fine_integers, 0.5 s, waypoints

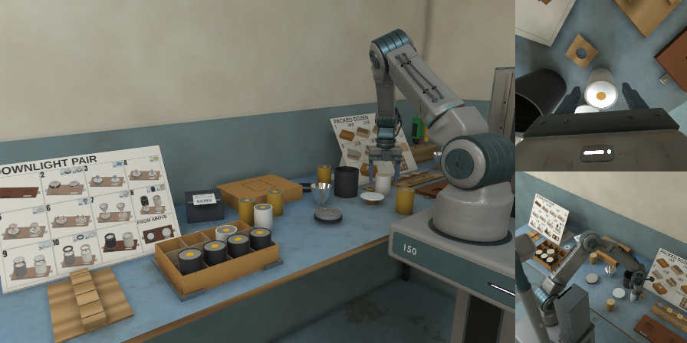R -229 -455 66, 0 1 -100, -71 71 0, 78. Base. Camera 862 371 469, -52 -81 -27, -84 55 -3
-22930,-45528,6648,-12032,28977,70,7825,0,0,0

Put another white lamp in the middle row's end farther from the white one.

-22925,-45551,6610,-12039,28976,71,4410,0,-1,-1
